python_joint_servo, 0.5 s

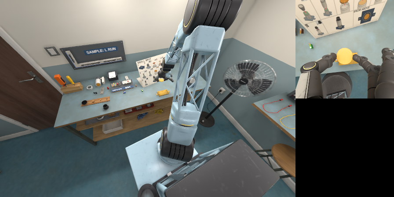R joints 37 26 11 120 -3 13 80, 643 -294 175, 35 -11 -93, -28 -96 1, 48, tips 0 -37 176, 30 113 167, 0 34 178, -30 112 167. Torso joints 563. Base. Camera 8 171 857, 55 -27 -79, -43 -90 0
arm.servo_j([0.654, 0.448, 0.188, 2.091, -0.048, 0.234, 1.400])
arm.gripper.move(0.048)
arm.move_thumb(0.000, -0.037, 0.176)
arm.move_index(0.030, 0.113, 0.167)
arm.move_middle(0.000, 0.034, 0.178)
arm.move_ring(-0.030, 0.112, 0.167)
torso.move(0.563)
base.move(0.000, 0.000, 0.000)

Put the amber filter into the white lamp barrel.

arm.servo_j([0.855, 0.503, 0.208, 1.990, -0.019, 0.268, 1.293])
arm.gripper.move(0.032)
arm.move_thumb(0.000, -0.034, 0.175)
arm.move_index(0.030, 0.112, 0.167)
arm.move_middle(0.000, 0.030, 0.178)
